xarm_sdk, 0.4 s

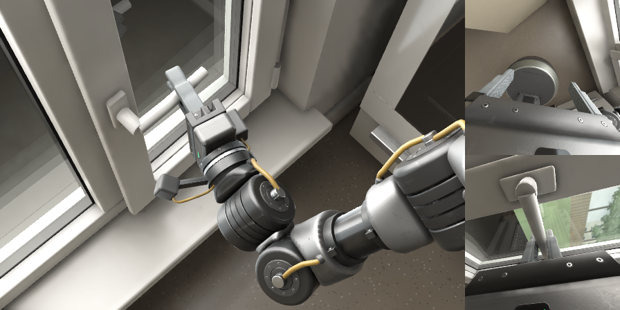R 388 -569 658, 53 -85 0, 2 1 100, 17. L 387 -27 731, 0 0 -100, 0 -100 0, 110. Camera 315 -154 1392, -1 -39 -92, -100 -4 2
right.set_servo_cartesian([387.9, -568.6, 658.1, 90.0, 1.1, 31.8])
right.set_gripper_position(132)
left.set_servo_cartesian([386.8, -27.3, 731.4, -179.9, 0.1, 0.0])
left.set_gripper_position(850)

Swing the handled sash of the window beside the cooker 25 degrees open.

right.set_servo_cartesian([335.6, -536.0, 659.7, 89.6, 0.6, 45.3])
right.set_gripper_position(3)
left.set_servo_cartesian([385.7, -26.0, 732.1, -180.0, 0.0, 0.0])
